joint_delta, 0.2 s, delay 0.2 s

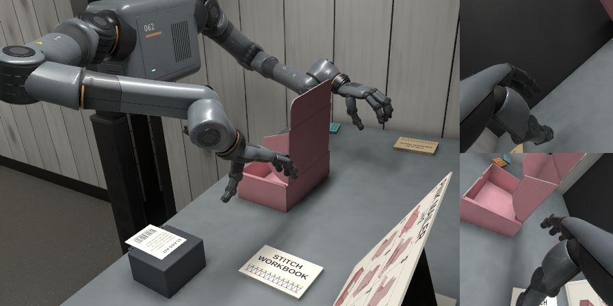R joints 51 81 -66 116 105 -39 -35, 517 -190 146, 2 5 -100, 35 94 5, 96, tips 17 -34 109, 31 127 109, 6 128 111, -20 127 107. L joints 0 52 -22 109 9 -25 41, 610 285 144, 48 -11 -87, -85 19 -50, 62, tips 17 -8 123, 27 -86 125, 6 -86 124, -16 -86 121. Torso joints 692. Base. Camera 981 -874 627, -55 71 -43, 81 58 -8

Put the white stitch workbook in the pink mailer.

R505359540233611333237500t500509507i498488509m500488509r502489508 L500500500499501501500500t500499500i500500499m500500500r500501500 B500500500
